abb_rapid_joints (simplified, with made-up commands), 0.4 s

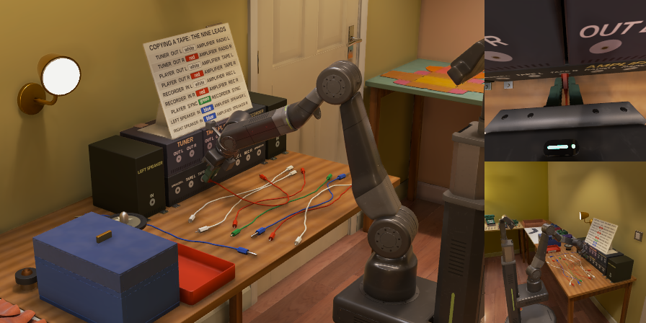R joints -15 29 85 -13 34 23, 663 63 855, 54 1 -84, 1 -100 0, 11. Torso joints 242. Base. Camera -776 1727 1738, 58 -74 -35, -79 -62 -1
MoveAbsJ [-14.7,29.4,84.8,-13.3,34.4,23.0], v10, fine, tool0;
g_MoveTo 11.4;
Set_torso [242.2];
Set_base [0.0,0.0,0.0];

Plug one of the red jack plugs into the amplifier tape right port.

MoveAbsJ [-14.9,29.3,85.3,-14.3,33.4,24.0], v10, fine, tool0;
g_MoveTo 24.4;
Set_base [0.4,0.0,0.0];
